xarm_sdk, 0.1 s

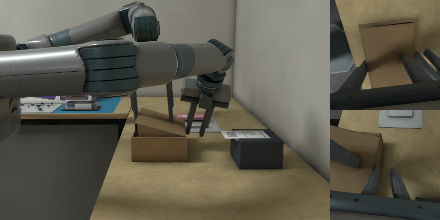R 661 53 57, -17 49 -85, 98 5 -17, 30. L 541 58 88, 8 0 -100, 100 4 8, 89. Base. Camera 619 -1018 335, -4 98 -20, 100 4 0
right.set_servo_cartesian([661.3, 53.1, 57.3, -168.6, -29.4, 87.1])
right.set_gripper_position(197)
left.set_servo_cartesian([540.9, 58.0, 88.1, 175.2, 0.0, 92.3])
left.set_gripper_position(589)
base.move(0.0, 0.0, 0.0)

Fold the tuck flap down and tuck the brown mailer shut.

right.set_servo_cartesian([661.1, 53.8, 56.9, -168.4, -29.4, 87.1])
right.set_gripper_position(204)
left.set_servo_cartesian([540.6, 58.1, 82.2, 177.0, 0.0, 92.3])
left.set_gripper_position(577)
